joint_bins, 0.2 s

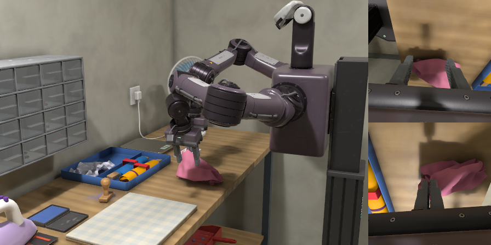R joints 114 11 -106 99 -68 20 88, 437 46 928, 2 11 -99, -100 -3 -2, 2. L joints 132 75 -122 129 -75 27 54, 369 225 948, -2 -34 -94, 100 -5 0, 55. Torso joints 649. Base. Camera -156 1450 1405, 39 -89 -24, -92 -40 -1

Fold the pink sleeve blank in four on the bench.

136 134 140 127 126 133 127 2 128 128 128 128 128 128 128 127 128 128 128 128
